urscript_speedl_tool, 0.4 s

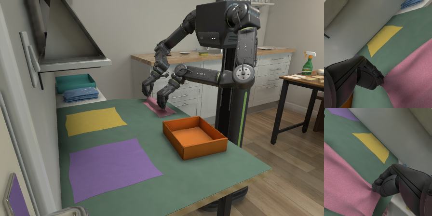R -92 384 1187, -6 100 -3, -89 -6 -44, 0, tips 12 34 104, 18 39 104, 5 42 105, -11 38 102, -23 40 92. L -4 383 997, -7 100 -3, 91 7 41, 0, tips 12 -33 104, 18 -40 105, 5 -41 105, -11 -38 103, -23 -40 91. Base. Camera 435, 0 37 93, 100 1 0

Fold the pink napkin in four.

speedl(in_tool([0.000, 0.002, -0.024, -0.08, 0.01, 0.00]), a=5) # right
rq_move(255) # right
set_thumb([0.000, 0.000, 0.000]) # right
set_index([0.000, 0.000, 0.000]) # right
set_middle([0.000, 0.000, 0.000]) # right
set_ring([0.000, 0.000, 0.000]) # right
set_little([0.000, 0.000, 0.000]) # right
speedl(in_tool([0.000, -0.001, -0.023, 0.05, 0.00, 0.00]), a=5) # left
rq_move(255) # left
set_thumb([0.000, 0.000, 0.000]) # left
set_index([0.000, 0.000, 0.000]) # left
set_middle([0.000, 0.000, 0.000]) # left
set_ring([0.000, 0.000, 0.000]) # left
set_little([0.000, 0.000, 0.000]) # left
set_base([0.000, 0.000, 0.000])
